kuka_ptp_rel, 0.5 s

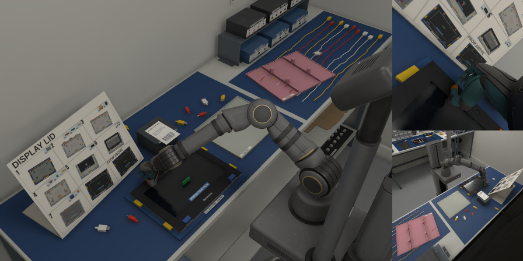R joints 1 53 50 86 -86 50 85, 552 271 28, 0 0 -100, 100 -1 0, 5, tips 15 26 90, 15 49 92, 6 37 55. Torso joints 537. Base. Camera -203 887 1169, 48 -55 -68, -76 -65 0

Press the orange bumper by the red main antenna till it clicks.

GRIP(9.6)
SET_thumb({thumb_x -1.0, thumb_y -0.8, thumb_z -0.1})
SET_index({index_x -1.0, index_y 4.1, index_z 0.0})
SET_middle({middle_x 0.0, middle_y -0.2, middle_z 5.2})
